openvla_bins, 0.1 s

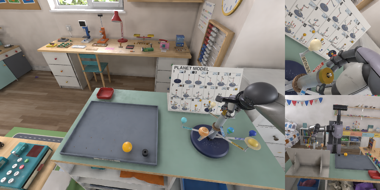R 357 73 533, 0 76 65, 46 -58 68, 34, tips 13 16 105, 20 63 105, 6 62 105, -8 34 55. Base. Head -8 41. Camera 1439, 0 -76 -65

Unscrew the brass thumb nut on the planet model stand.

128 128 128 128 132 131 106 128 128 128 128 128 128 128 128 128 128 128 128 128 128 128 128 128
